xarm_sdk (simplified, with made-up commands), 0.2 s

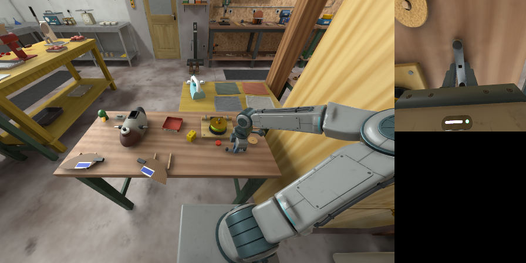R 435 -53 16, 0 0 -100, -100 1 0, 17. Camera 19 151 601, 68 0 -73, 1 -100 0
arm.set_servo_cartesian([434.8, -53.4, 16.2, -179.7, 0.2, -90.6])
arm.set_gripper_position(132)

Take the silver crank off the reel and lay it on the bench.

arm.set_servo_cartesian([434.2, -53.3, 15.3, -179.6, 0.2, -90.6])
arm.set_gripper_position(0)
